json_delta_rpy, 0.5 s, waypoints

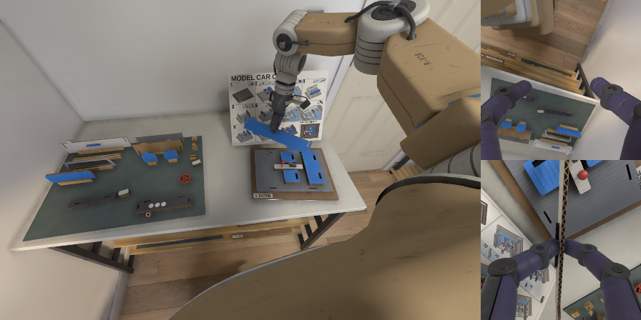R 450 -419 181, -4 7 -100, -46 88 8, 0, tips 0 -8 146, 0 8 147. L 178 297 503, 0 1 -100, 4 100 1, 60, tips 0 39 146, 0 -38 146. Base. Head -31 52. Camera 76 -42 650, 53 -32 -78, -52 -85 0

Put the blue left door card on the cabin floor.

{"right": {"position": {"x": 2.2, "y": 0.0, "z": -0.7}, "rotation": {"roll": -0.1, "pitch": 0.1, "yaw": 0.0}, "thumb": {"thumb_x": 0.0, "thumb_y": 6.6, "thumb_z": -2.7}, "index": {"index_x": 0.0, "index_y": -10.0, "index_z": -4.7}}, "left": {"position": {"x": 2.7, "y": 0.5, "z": -0.1}, "rotation": {"roll": 0.0, "pitch": 0.1, "yaw": 0.0}, "grip": 0.48, "thumb": {"thumb_x": 0.0, "thumb_y": 0.2, "thumb_z": 0.0}, "index": {"index_x": 0.0, "index_y": -0.3, "index_z": 0.0}}, "base": {"forward": -3.9, "left": -2.0, "turn_left": -0.4}}
